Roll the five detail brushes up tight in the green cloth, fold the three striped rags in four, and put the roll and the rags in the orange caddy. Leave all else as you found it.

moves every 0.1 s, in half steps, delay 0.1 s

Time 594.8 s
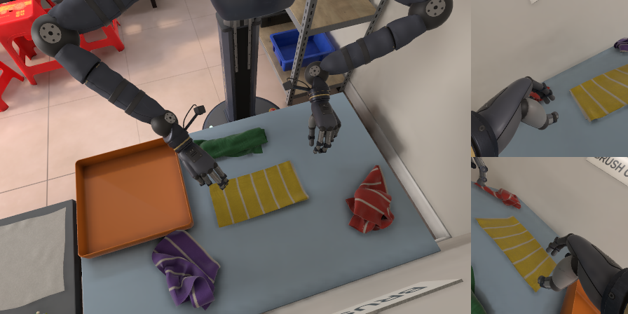C563 R479695329529594480565465432055t515511624i524582625m506581625r490541566l478539560e391610382 L556693355492587452472545585025t515474624i524433626m506433626r490460566l479461560e620622415

R524490487501466513500 L523482499504506491500
R524492487503466513500 L523482499504506491500e520484519
R523494489503466513500 L521484499504506491500e520488521
R527498490503466513500 L518486500504504493500e514484511
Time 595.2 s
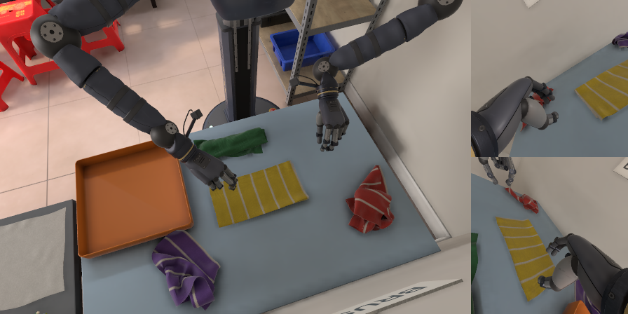C563 R484693327524596489583474451055t515511624i524582625m506581625r490541566l478539560e397605375 L561689355497589454480544587025t515474624i524433626m506433626r490460566l479461560e624617418

R532504493501466513500 L516486500502504492500
R537510492499466512500 L516488500502502490500
R540514495499466512500 L515490499502500492500
R544516496501466513500 L513492499502500492500
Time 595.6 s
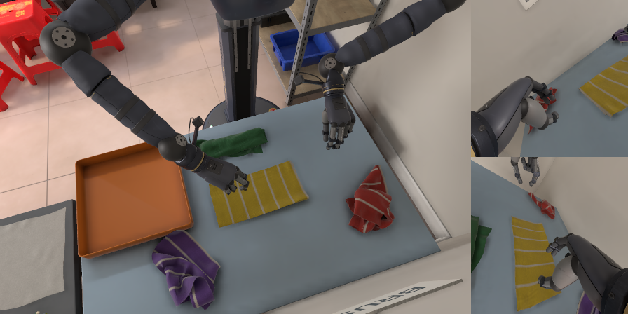C563 R491695325517598495595482475055t515511624i524582625m506581625r490541566l478539560e406603368 L565686355501590456484544589025t515474624i524433626m506433626r490460566l479461560e627614420

R544516496501464513500 L513492499504500493500
R544516496500464510500 L513492499504500491500
R544518498500466510500 L513490499502500490500
R544518496500466510500 L512490501502500492500
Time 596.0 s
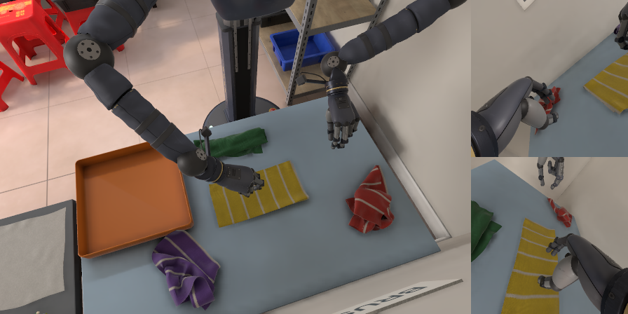C563 R500698324509600499600491501055t515511624i524582625m506581625r490541566l478539560e419606360 L568685355507590458487543590025t515474624i524433626m506433626r490460566l479461560e627611420

R542518497500468510500 L512492501502500492500e506498508
R537518498500472510500 L510492500501500494500e507504512
R529518499500478508500 L508494500503500495500e506502510
R521518499501484506500 L506496499
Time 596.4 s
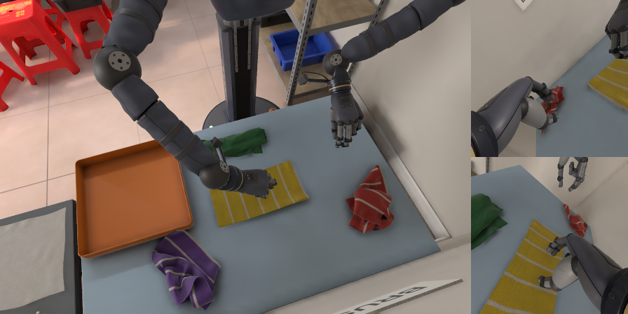C563 R508702324502600500597499524055t515511624i524582625m506581625r490541566l478539560e433610356 L570683355512591459489542590025t515474624i524433626m506433626r490460566l479461560e628610421

R511522498500490502500 L502498500500500498500
R504522499
R500522500500500500500
R500518500
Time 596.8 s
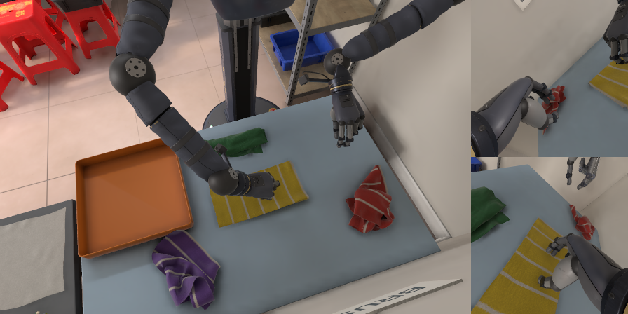C563 R510707324500600500595500530055t515511624i524582625m506581625r490541566l478539560e440614355 L571682355513591460490541590025t515474624i524433626m506433626r490460566l479461560e629610422

R500514500
R500510502
R500506500
hold
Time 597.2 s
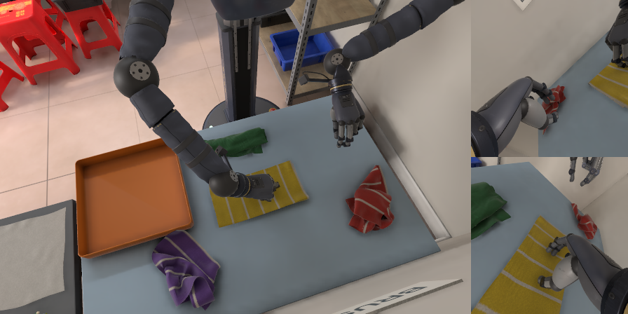C563 R510710324500600500595500530055t515511624i524582625m506581625r490541566l478539560e441616356 L571682355513591460490541590025t515474624i524433626m506433626r490460566l479461560e629610422

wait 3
R498502500
R500506500
R500506500
R500506502
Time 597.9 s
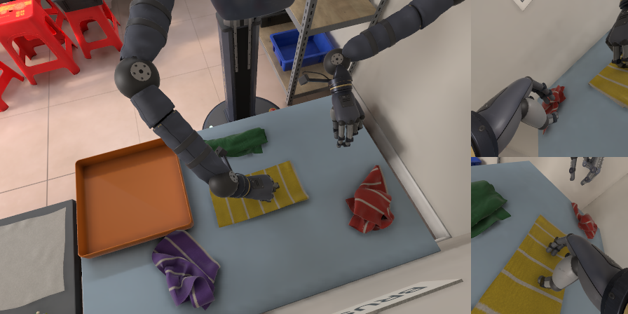C563 R510711323500600500596500530055t515511624i524582625m506581625r490541566l478539560e441617356 L571682355513591460490541590025t515474624i524433626m506433626r490460566l479461560e629610422

R500506502
Rt500506500i500495500m500495500
R500502500
R500504500t500506500i500495500
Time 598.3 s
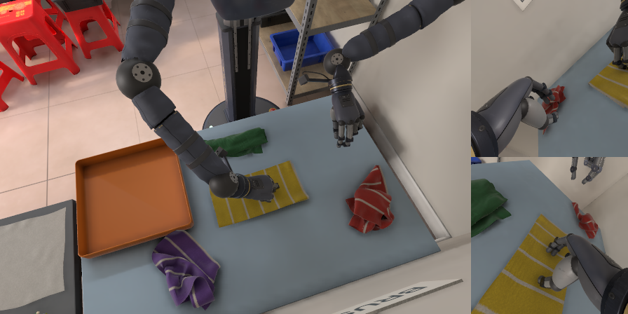C563 R510712324500600500595500530054t515512624i524581625m506581625r490541566l478539560e441618356 L571682355513591460490541590025t515474624i524433626m506433626r490460566l479461560e629610422

Rt500505500i500495500m500495500
R498506500i500495500
R498506500t500504500i500495500m500496500
Rt500504500i500495500m500496500
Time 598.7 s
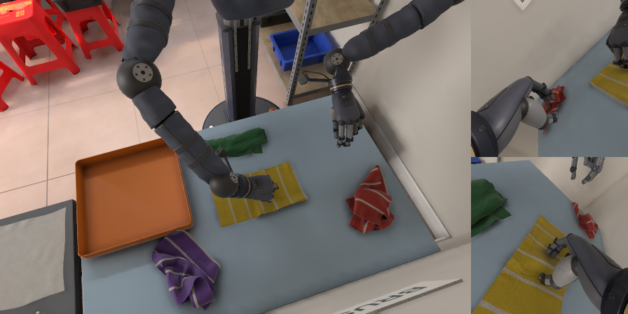C563 R511712324500600500595500530042t515518624i524575625m506574625r490541566l478539560e442618356 L571682355513591460490542590025t515474624i524433626m506433626r490460566l479461560e629610422

Rt500504500i500495500m500496500
Rt500504500i500495500m500496500
Rt500505500i500495500m500496500
Rt500505500i500495500m500496500
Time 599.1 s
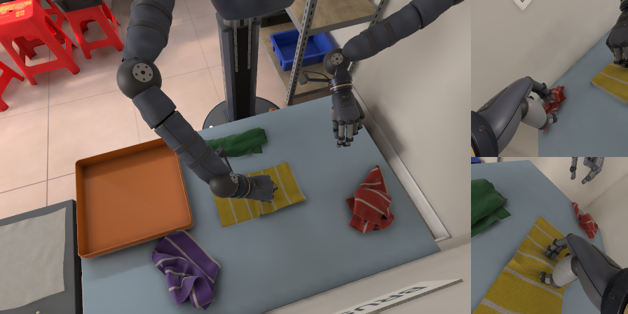C563 R511712323500600500596500530035t515520624i524570625m506570625r490541566l478539560e442618356 L571682355513591460490542590025t515474624i524433626m506433626r490460566l479461560e629610422

Rt500505500i500495500m500496500
Rt500505500i500495500m500496500
Rt500506500i500494500m500496500
Rt500506500i500494500m500496500
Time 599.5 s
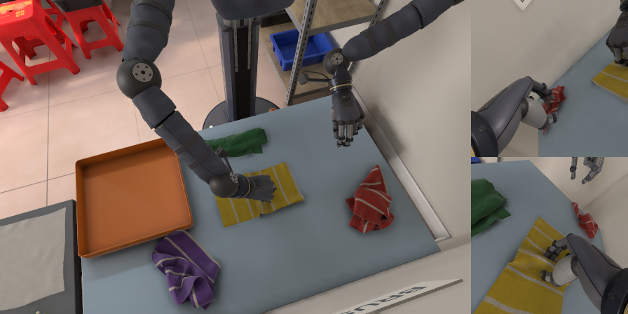C563 R511712323500600500596500530026t515524625i524565626m506565625r490541566l478539560e442618356 L571682355513591460490542590025t515474624i524433626m506433626r490460566l479461560e629610422

Rt500506500i500494500m500496501
Rt500506499i500494499m500496500
Rt500507499i500493499m500495500
Rt500507500i500494500m500494500
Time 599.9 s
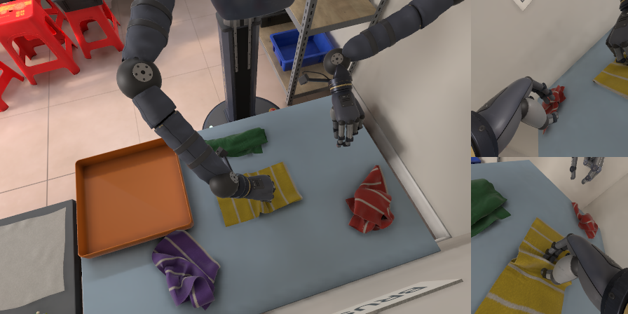C563 R511712323500600500596500530015t515529625i524559626m506560626r490541566l478539560e442618356 L571682355513591460490542590025t515474624i524433626m506433626r490460566l479461560e629610422

Ri500495500m500495500
Rt500506500i500495500m500495500
Rt500508499i500494499m500494499
Rt501508499i499494499m500494500
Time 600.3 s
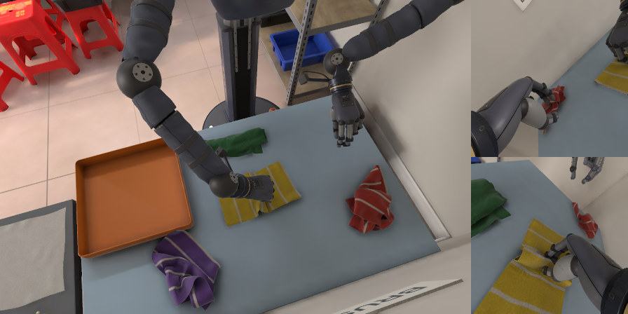C563 R511712323500600500596500530005t514534625i524553626m506555626r490541566l478539560e442618356 L571682355513591460490542590025t515474624i524433626m506433626r490460566l479461560e629610422

R500506502t501503499m500494500
Rt500505499i499499500m500498499
R498506501t501512497i499496499m499496498r500500499l501500499
Rt501518495i498494498m499494496r500500497l501500497
